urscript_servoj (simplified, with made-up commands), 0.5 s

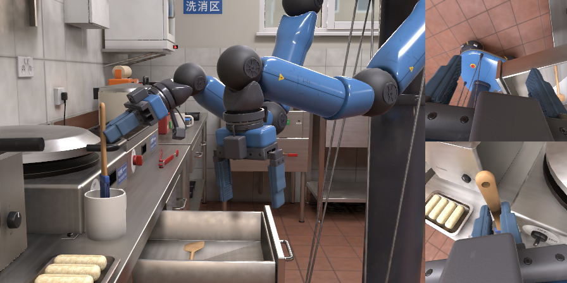R joints -4 18 99 -15 -59 15, 718 -224 366, 85 -17 -50, -19 -98 0, 16. L joints -13 42 63 0 -112 25, 627 94 279, -12 3 -99, 20 -98 -5, 94. Torso joints 685. Camera 1223 635 493, -67 -72 -14, -73 68 0
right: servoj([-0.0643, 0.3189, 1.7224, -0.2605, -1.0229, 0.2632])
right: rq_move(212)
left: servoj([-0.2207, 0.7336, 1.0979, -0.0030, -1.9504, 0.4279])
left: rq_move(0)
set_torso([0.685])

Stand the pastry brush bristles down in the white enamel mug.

right: servoj([-0.0658, 0.2707, 1.5919, -0.2983, -0.8505, 0.3252])
right: rq_move(254)
left: servoj([-0.2208, 0.7328, 1.0995, -0.0030, -1.9511, 0.4280])
